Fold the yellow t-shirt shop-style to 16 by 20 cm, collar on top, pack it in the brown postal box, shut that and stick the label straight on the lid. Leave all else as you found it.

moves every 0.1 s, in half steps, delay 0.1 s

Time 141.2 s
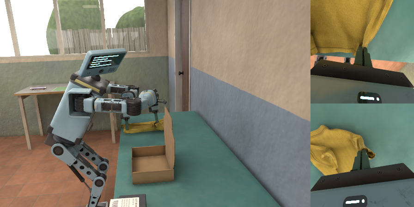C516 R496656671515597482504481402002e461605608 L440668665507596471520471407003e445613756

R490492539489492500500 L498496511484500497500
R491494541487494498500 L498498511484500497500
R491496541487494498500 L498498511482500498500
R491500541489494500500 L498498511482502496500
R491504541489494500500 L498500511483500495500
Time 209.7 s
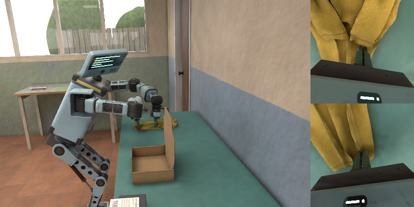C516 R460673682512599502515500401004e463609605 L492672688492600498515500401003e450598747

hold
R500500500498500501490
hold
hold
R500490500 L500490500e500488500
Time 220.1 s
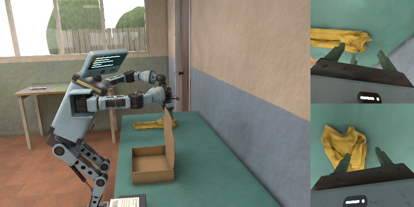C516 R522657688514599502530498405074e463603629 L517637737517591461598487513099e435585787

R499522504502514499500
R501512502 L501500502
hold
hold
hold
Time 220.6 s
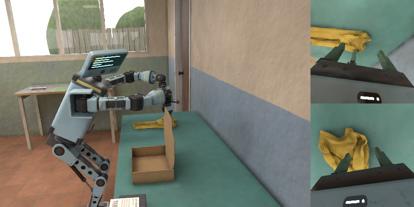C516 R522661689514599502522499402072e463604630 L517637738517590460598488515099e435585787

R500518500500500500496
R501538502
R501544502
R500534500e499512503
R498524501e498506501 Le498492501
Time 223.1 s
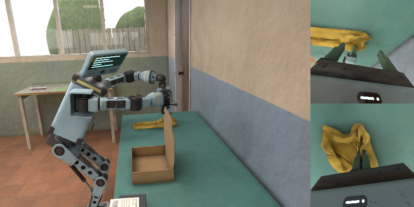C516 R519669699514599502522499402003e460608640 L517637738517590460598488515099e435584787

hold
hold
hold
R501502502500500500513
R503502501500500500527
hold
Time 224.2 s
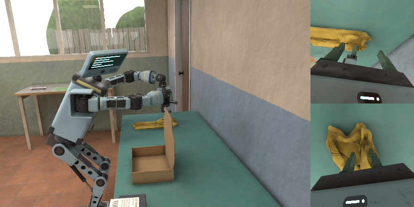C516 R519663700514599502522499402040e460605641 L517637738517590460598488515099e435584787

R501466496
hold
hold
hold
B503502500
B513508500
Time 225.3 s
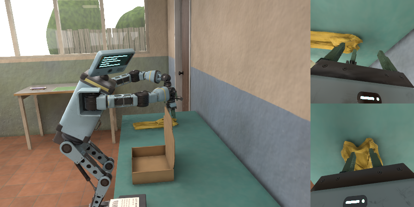C516 R531659707513599502522499402040e471603648 L528638746516590460598489515099e445584795

hold
hold
hold
hold
hold
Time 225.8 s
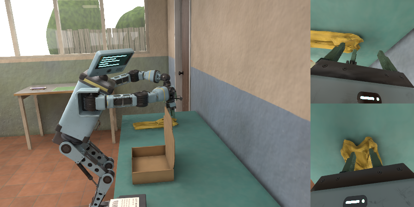C516 R529659706514599503522500402040e470603647 L526637745517590460598488515099e445584794

hold
hold
R502498499500494500500 L501504497
R501496496502488499500 L501504496500500500497
R502494493502482499500 L499508492503500501500
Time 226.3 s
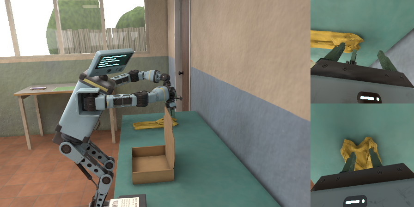C516 R529658706514599503525500403040e470603647 L526637745517590460598488515099e445584794

R501494491502478499503 L500510489503500501495
R501492491504474499500 L502512487503500501500
R503490490504470499500 L502514487505500502496
R503490490502468499500 L502514487
R502490489502468499503 L502514487503498501497
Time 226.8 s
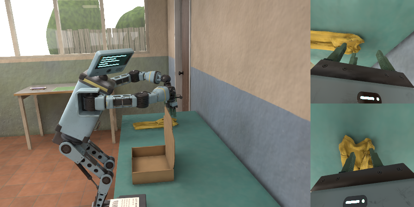C516 R530656704513599510550502413043e472603640 L527640741515592464598489514090e447585791

R502490489504468499500 L502514487503498501500
R500490489504468501500 L501514485504500501497
R500492489504470501500 L502514487504500501500
R503492490504470499503 L502514487503500503497
R503490490504470499500 L502514487503500503500
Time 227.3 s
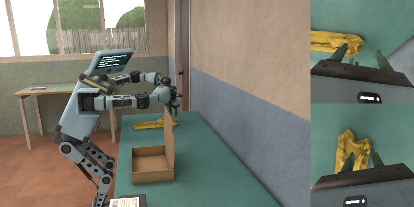C516 R530653701509598516573504432049e473603635 L527644738514593467598490515081e449586787

R501492491502468499500e501492491 L502514487503500501496
R501496491501468497500 L502514487503498501500
R502498493503470497503 L502514487503498501497
R502502495503470497500 L502514487504500501500
R503506497502470495500 L502512487504500501497
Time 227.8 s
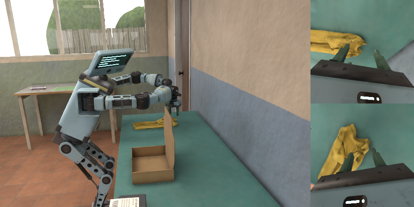C516 R531652699506598521589504454052e473603633 L527648734513594469598491515074e451587785

R503506497502470495500 L501512485503500503500
R503506497502470495504 L500514487503500503497
R503506497503468497500 L502514487
R503506497501468497500 L502514487504500501497
R501504497501470496500 L502514487
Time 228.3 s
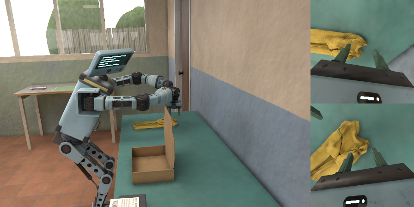C516 R532654698502597524599501486056e473605633 L528652730512596473599492515065e453588779

R501504497502470495503 L502512487503500501497
R503506497502472495500 L500512487503500501500
R503506497502474495500 L500512489503498501500
R501504497501480497500 L502510493503498501500
R501502497501486497500 L502506495503500501500
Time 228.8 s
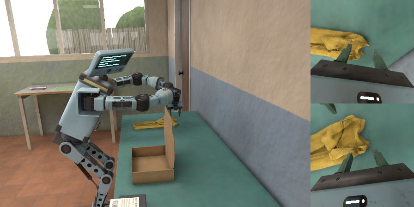C516 R532655697500596526599497510059e473606633 L528655727511596475599493515062e454589777

L501502496
L499500498
hold
hold
hold
R499500490 L501500491500502500500 B501500503
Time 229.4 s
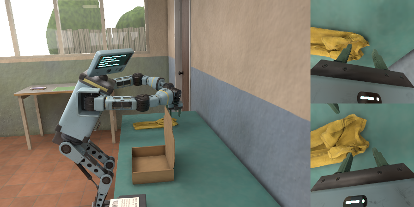C516 R532655697500596527599496514059e473606633 L528655726510596476599493515062e455590775

R497500480500504500500e506496475 L501500478500504500500 B502500508
R496500472501506502500 L501500472500504500500 B503500512
R496500472500504500500 L501500472500504500500 B503500513
R497502480498504501500 L502500480500504500500 B502500510
R499500490
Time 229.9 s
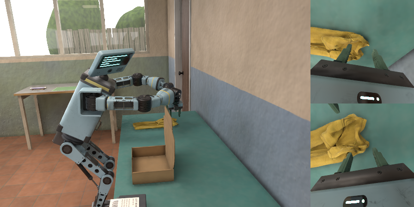C516 R532655697500596526599496514059e476606629 L528655726510597476599493515062e454590775

R499498496500500500500 L499500498
hold
hold
R501502502
hold
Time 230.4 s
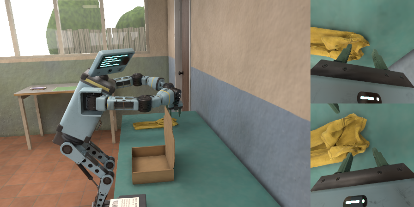C516 R532655696500597526599497514059e477606628 L528655726510596476599493515062e454590774

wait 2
R500498500 L500498500
Re501504497 Le501502502
R500498500e503508497 L500498500e499506504
Re505514496 Le500512506
Re505514496 Le500512506
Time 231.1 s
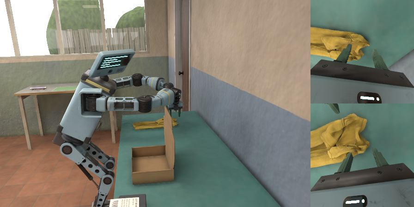C516 R532656697500597526599497514059e477607628 L528656726510596476599493515062e454591775

Re507518495 Le500514506
Re507518495 Le499514504
Re506518498 Le501516504
R500498500e504514499 L500498500e501514504
Re504512499 L500500500e501512502
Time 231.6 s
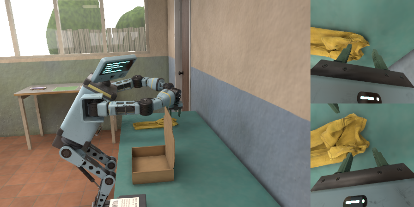C516 R532655697500596526599496514059e479613627 L528655726510596476599493515062e454596776

R500504500 L500504500e499508503
Le500502500
L500500500
hold
hold
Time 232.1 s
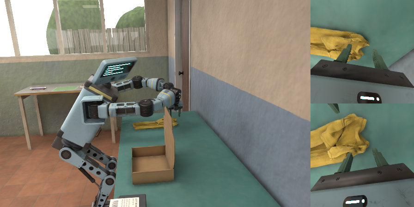C516 R532655697500596526599496514059e479614627 L528655726510596476599493515062e455597776

R501508504501498502495 L505508496499500503493
R505516509501498504485 L512516492497500503483
R511522513503498508500 L518524490496498506500
R514526516503496508490 L523526488494498506473
R514528516503496508500 L525528487494498508500
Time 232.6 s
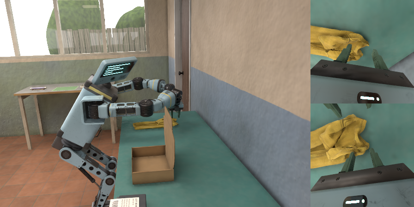C516 R533658698496596527599500515044e479615631 L530658725508596474599496516062e456600773

R514528516503496508494 L523526488494498508481
R513522512503496508500 L519522489496500506500
R508518512502498506500 L514518491495500504500
L507510495
hold
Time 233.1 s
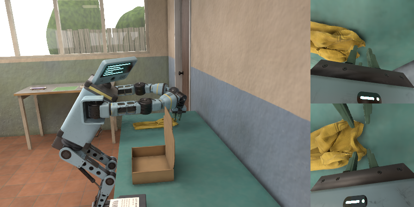C516 R537665702488595529598506519028e476616647 L536665722502595469599504517029e460609758

hold
hold
R500502500
R500506500 L500506500
R500510500 L500510500
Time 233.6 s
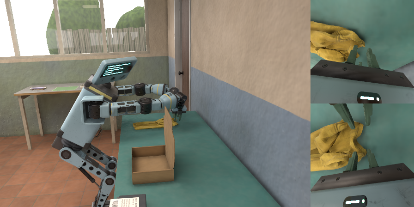C516 R537665702489595529598506519028e476616648 L536665722502595469599504517029e460609758

R500512500 L498512501
R500512500 L498510501
R500512500 L498510501
R500512500 L500510500
R500512500 L500512500
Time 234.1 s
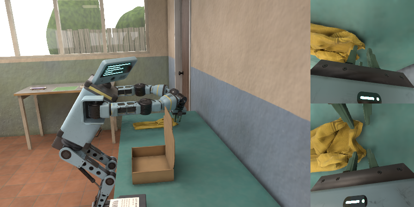C516 R537668702489595529598506519028e476618648 L536668722502595469599504517029e460611759

R500510500 L499512498
R500510500 L498510501
R500510500 L498510501
R500510500 L500510500
R500510500 L500510500
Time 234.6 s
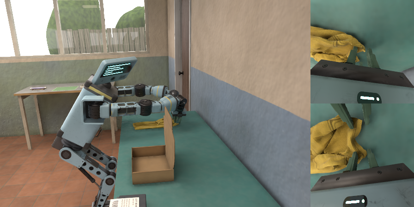C516 R537671702489595529598506519028e476619648 L535671722502595469599504517029e460612759

R500510500 L500510500
R500510500 L500508500
R500508500 L500506500
R500506500 L500506500
R500508500 L500508500
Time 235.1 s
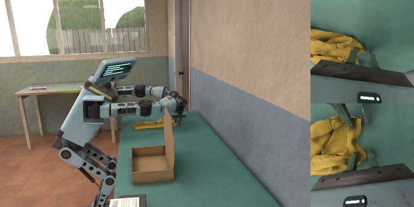C516 R537673702489595529598506519028e476620648 L535673722502595469599504517028e460613759

R500500500 L500500500
hold
hold
hold
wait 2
R502502499 L502502499
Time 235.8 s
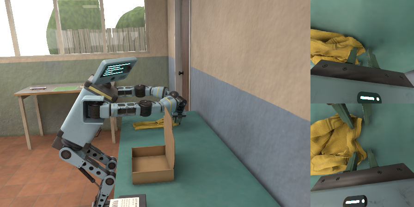C516 R537673702489595529598506519028e476620648 L535673722502595469599504517028e460613759

R500504500 L501504497
R501504502500500500496 L501506497500500500496
R501506502 L501508497
R501506502500500500496 L499508498500500500496
hold
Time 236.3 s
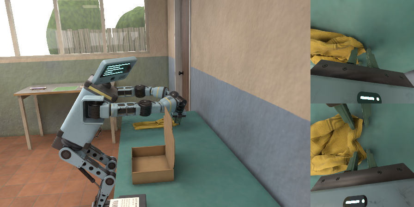C516 R536673702488595529598506519021e476620648 L535673721502595469599504517021e460614758

L502508499
R503508501
R503508501500500500497 L502508499500500500497
L502508499500500500497
hold
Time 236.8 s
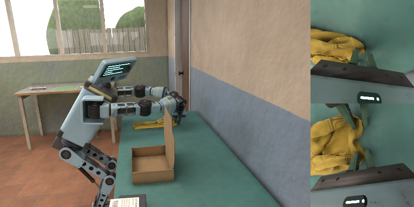C516 R536673702488595529598507519018e476620649 L535673721502595469598504517018e460614759

L502510499
R502508499499500498496 L502510499500500500496
L502508499
R504508499500500500497 L502508499500500500496
R503508501
R503508501500500500497 L503510501500500500497
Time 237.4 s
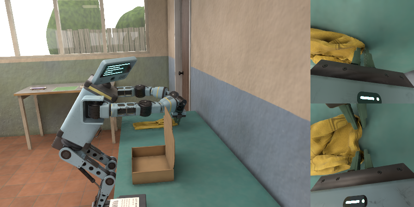C516 R536673702488595529598506519012e476620648 L535673721501595468598504517011e460614759

hold
R502508499500500500495
hold
L502508499
R503510501
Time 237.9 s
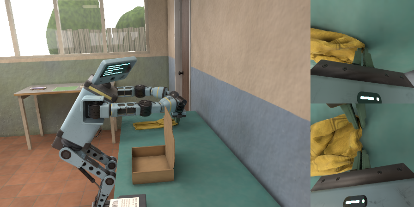C516 R536673702488595529598506519003e476620648 L535673721501595468598504517007e460614759

L502508499502500499495
R502508499
L503510501
hold
hold
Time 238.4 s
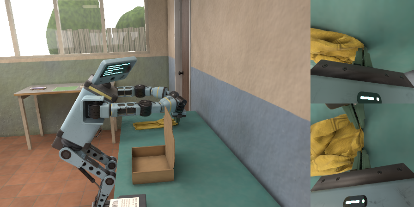C516 R536673702488595529598506519003e476620648 L535673721502595469598504517002e460613759

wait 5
R506500500501500496500 L503500501501498497500
R509492501500498489500 L500490500502494493500
R504476501501498485500 L496476499502492489500
R497462499502498482500 L489464500504494486500
R488456496504500482500 L484458497505494483500
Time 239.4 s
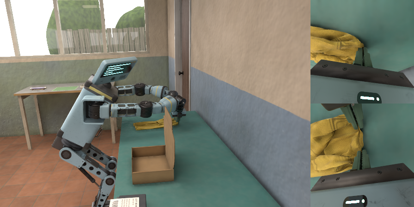C516 R537670703496595530598497520003e478620638 L535670721509595470598497521002e458607769

R479456495505502483500 L479456495505496483500
R475458494505502483500 L475456494503498484500
R472458493505502483500 L471458495503498484500
R470460493505502483500e499484443 L468462494503498484500
R468462492503502484500 L468464492502498482500
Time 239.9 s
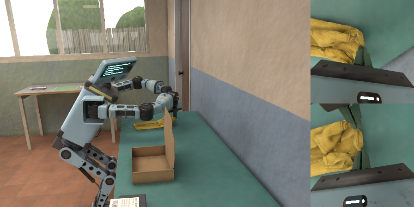C516 R532659701511594533597482518003e479619622 L529659720524594474595482524002e454597779

R465466491503502484500 L466466493504496482500
R463468492504504482500 L462468494505496483500
R459472491504504482500 L459472493505498483500e472450516
R459476491505502483500 L459476491503498484500e473454514
R461480490504502486500 L461480492503498484500e477466512
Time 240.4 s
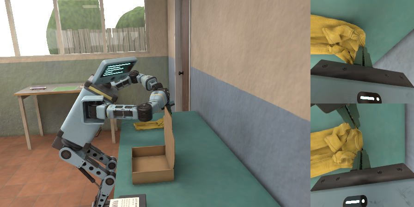C516 R522650699528589536593465514003e478616609 L519649718540589478590465525002e446584786

R465484491504502486500 L464486494504498486500e484484514
R473490495502502489500 L470492493503498490500e490498514
R482494496502500493500 L481494494502498493500e495502510
R490498497 L490498497
R497500499 L497498499499500498500
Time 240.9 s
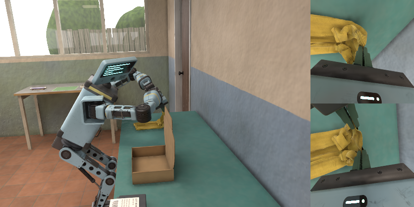C516 R513646697538584538588454512003e476615602 L510646716551584481585455526002e442580790

hold
hold
hold
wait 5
B497500500
B487499500
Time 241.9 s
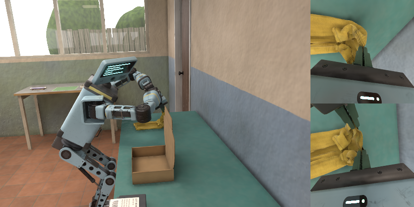C516 R513646697538584539588454512003e476615602 L510646716551584481585454526002e442580790

B473498500
L493496498 B460497500
B450496500
R497498499499502498500 B444495500
B442495501
